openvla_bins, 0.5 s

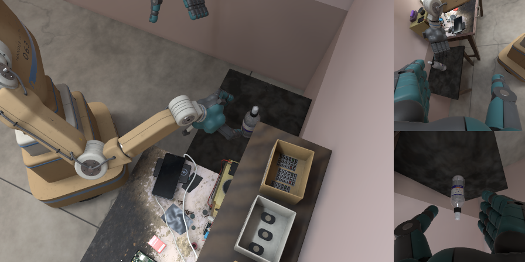R 117 -48 1259, 60 6 80, -44 -81 38, 105, tips 0 -67 180, 43 63 183, 14 63 183, -14 63 183, -43 63 183. L -75 -416 1205, 13 92 38, -88 -6 46, 156, tips 0 97 180, 43 -93 183, 14 -93 183, -14 -93 183, -43 -93 183. Camera 1188, 1 -43 -90

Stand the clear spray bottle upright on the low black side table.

done
